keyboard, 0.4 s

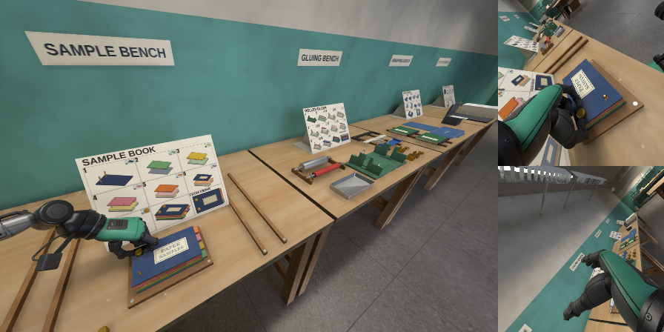R 302 -123 93, -52 -8 85, 84 -20 50, 96, tips 15 -12 123, 21 106 124, 4 106 125, -13 107 122, -28 104 102. L -308 470 276, 1 100 1, -90 1 -43, 11, tips 15 -29 106, 22 -65 108, 6 -45 70, -10 -42 62, -21 -40 56. Base. Camera 1336, 1 53 85, 100 -1 0

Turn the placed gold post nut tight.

L> x11 thumb 0 -10 -2 index 1 12 -3
